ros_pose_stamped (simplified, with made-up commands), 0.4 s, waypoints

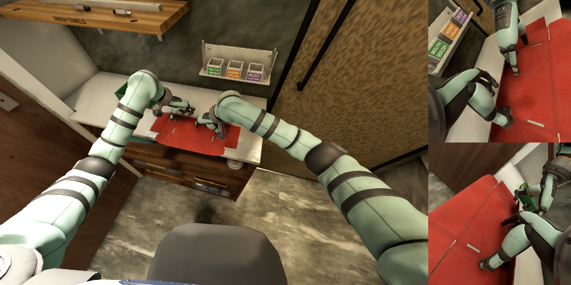R 540 64 811, 13 -5 -99, 37 93 0, 59, tips 13 -9 102, 13 88 104, 5 37 63. L 581 164 834, -4 6 -100, -56 82 7, 30, tips 13 -9 91, 14 -67 92, 5 -37 63. Base. Camera 175 5 1283, 54 4 -84, 6 -100 -1
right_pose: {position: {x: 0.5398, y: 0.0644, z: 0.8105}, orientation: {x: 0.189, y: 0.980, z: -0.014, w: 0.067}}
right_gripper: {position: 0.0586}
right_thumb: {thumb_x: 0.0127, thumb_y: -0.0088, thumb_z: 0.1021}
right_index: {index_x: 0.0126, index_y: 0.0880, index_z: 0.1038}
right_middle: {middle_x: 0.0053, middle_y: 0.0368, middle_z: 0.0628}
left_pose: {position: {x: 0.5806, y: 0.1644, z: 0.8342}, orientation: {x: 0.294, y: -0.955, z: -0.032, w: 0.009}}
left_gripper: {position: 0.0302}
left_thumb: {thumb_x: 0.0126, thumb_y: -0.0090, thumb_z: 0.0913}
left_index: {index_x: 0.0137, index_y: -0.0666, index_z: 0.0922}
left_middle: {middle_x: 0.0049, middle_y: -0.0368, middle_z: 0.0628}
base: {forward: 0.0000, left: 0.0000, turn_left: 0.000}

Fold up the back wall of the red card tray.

right_pose: {position: {x: 0.5418, y: 0.0615, z: 0.7994}, orientation: {x: 0.195, y: 0.978, z: -0.026, w: 0.064}}
right_gripper: {position: 0.0436}
right_thumb: {thumb_x: 0.0167, thumb_y: -0.0068, thumb_z: 0.1022}
right_index: {index_x: 0.0126, index_y: 0.0734, index_z: 0.1067}
right_middle: {middle_x: 0.0054, middle_y: 0.0369, middle_z: 0.0628}
left_pose: {position: {x: 0.5741, y: 0.1827, z: 0.8206}, orientation: {x: 0.294, y: -0.955, z: -0.033, w: 0.011}}
left_gripper: {position: 0.0313}
left_thumb: {thumb_x: 0.0121, thumb_y: -0.0093, thumb_z: 0.0909}
left_index: {index_x: 0.0127, index_y: -0.0676, index_z: 0.0912}
left_middle: {middle_x: 0.0049, middle_y: -0.0368, middle_z: 0.0629}
base: {forward: 0.0001, left: -0.0002, turn_left: 0.000}
